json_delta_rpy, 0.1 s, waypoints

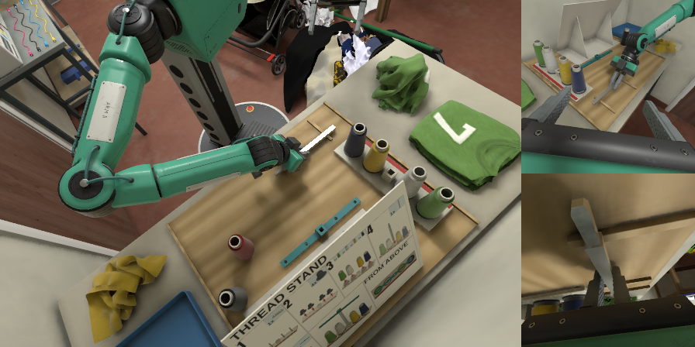R 499 -219 27, 23 60 -76, -93 37 2, 13. L 471 40 253, 22 -88 -41, -98 -21 -7, 110. Camera 704 -587 769, -35 30 -89, 86 49 -17

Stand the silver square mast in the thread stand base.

{"right": {"position": {"x": 0.0, "y": 0.0, "z": 40.0}, "rotation": {"roll": -0.1, "pitch": 0.0, "yaw": -0.5}, "grip": 0.00}, "left": {"position": {"x": 0.3, "y": 0.4, "z": -0.1}, "rotation": {"roll": 0.0, "pitch": -0.1, "yaw": 0.0}}}
